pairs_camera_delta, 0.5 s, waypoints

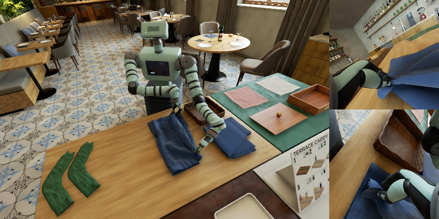R 76 34 1250, -42 80 44, 91 36 22, 1, tips 13 34 103, 18 47 104, 3 48 104. L 195 248 960, -39 80 46, 47 -25 84, 0, tips 15 -38 105, 19 -48 107, 5 -38 101. Base. Camera 853, -6 -78 -62

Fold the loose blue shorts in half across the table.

R: position x=+0 y=+0 z=+0 rotation rx=+0.2 ry=+0.0 rz=+0.0 grip=-1 thumb thumb_x=+4 thumb_y=+31 thumb_z=-19 index index_x=-3 index_y=-22 index_z=-12 middle middle_x=+1 middle_y=-11 middle_z=-5 | L: position x=-2 y=+3 z=+0 thumb thumb_x=+4 thumb_y=-36 thumb_z=-24 index index_x=-5 index_y=+31 index_z=-17 middle middle_x=+0 middle_y=+5 middle_z=-3 | base forward=+0 left=+0 turn_left=+0.0
